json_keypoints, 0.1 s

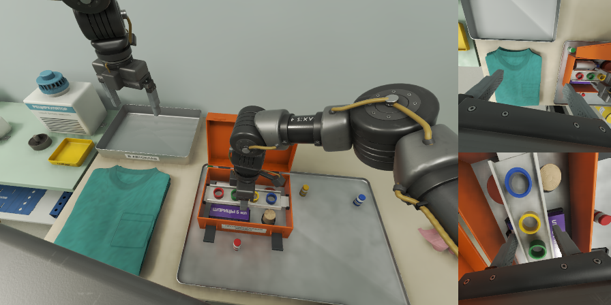R 460 81 75, 0 0 -100, -98 -19 0, 65. L 495 395 321, 0 0 -100, 0 -100 0, 110. Base. Camera 124 24 689, 61 19 -77, 30 -95 0
{"right": {"points": [459.7, 80.8, 194.8, 501.3, 89.0, 74.8, 418.2, 72.7, 74.7]}, "left": {"points": [494.7, 395.1, 441.1, 494.5, 330.0, 321.2, 494.5, 460.0, 321.1]}, "base": [0.0, 0.0, 0.000]}

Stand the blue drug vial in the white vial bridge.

{"right": {"points": [459.7, 81.0, 213.6, 501.5, 89.2, 93.7, 418.4, 72.9, 93.5]}, "left": {"points": [494.5, 394.9, 441.2, 494.5, 329.9, 321.3, 494.4, 459.9, 321.2]}}
